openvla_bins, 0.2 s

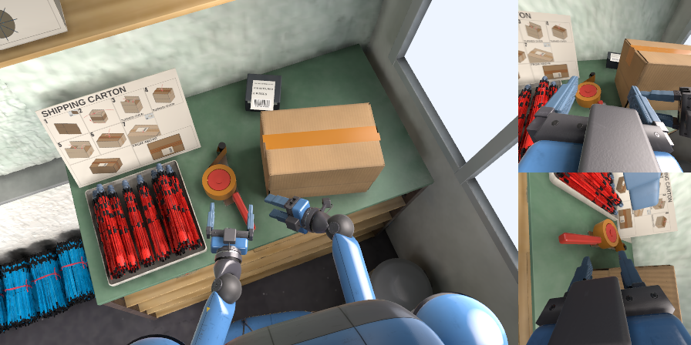R 40 100 1336, -78 -22 59, -25 -76 -60, 50. L -76 102 1252, 2 -84 54, 100 6 5, 94. Base. Camera 1416, 0 -37 -93

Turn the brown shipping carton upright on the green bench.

135 127 124 116 115 144 137 129 130 133 135 127 125 255 128 128 128
